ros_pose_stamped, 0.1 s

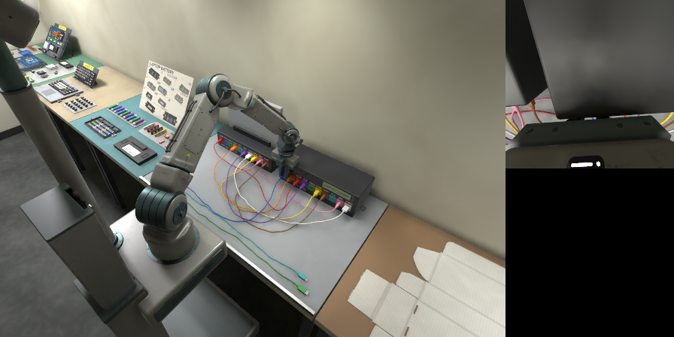R 611 -46 52, -1 0 -100, -1 -100 0, 16. Base. Camera -180 -532 890, 58 49 -66, 64 -77 -1
pose: {position: {x: 0.6110, y: -0.0462, z: 0.0523}, orientation: {x: -1.000, y: 0.007, z: 0.006, w: 0.001}}
gripper: {position: 0.0159}
base: {forward: 0.0000, left: 0.0000, turn_left: 0.000}

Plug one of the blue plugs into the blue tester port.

pose: {position: {x: 0.6250, y: -0.0459, z: 0.0522}, orientation: {x: -1.000, y: 0.007, z: 0.001, w: 0.001}}
gripper: {position: 0.0000}
base: {forward: -0.0004, left: 0.0000, turn_left: 0.000}
